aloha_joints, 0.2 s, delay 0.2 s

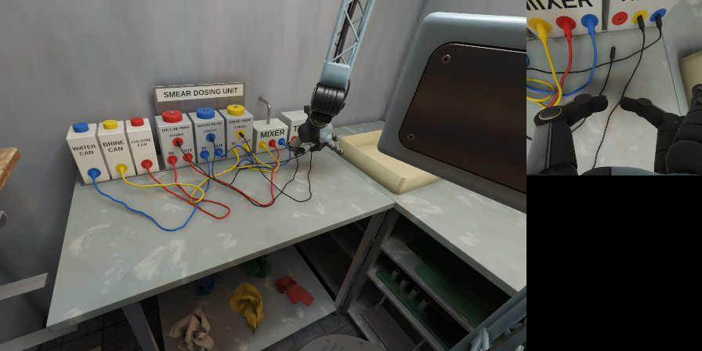R joints 34 68 8 115 22 -34 64, 604 -320 886, 35 -33 -88, -51 -85 12, 18, tips 0 -22 158, 30 124 157, 0 19 160, -30 125 157. Torso joints 801. Camera 119 391 1332, 59 -58 -56, -67 -74 7
[0.600, 1.190, 0.134, 2.003, 0.382, -0.588, 1.121, 0.12, 0.000, -0.022, 0.158, 0.030, 0.124, 0.157, 0.000, 0.019, 0.160, -0.030, 0.125, 0.157, 0.801]

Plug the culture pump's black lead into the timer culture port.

[0.484, 1.239, 0.037, 1.836, 0.637, -0.174, 1.101, 0.12, 0.000, -0.022, 0.157, 0.030, 0.124, 0.157, 0.000, 0.019, 0.160, -0.030, 0.125, 0.157, 0.801]
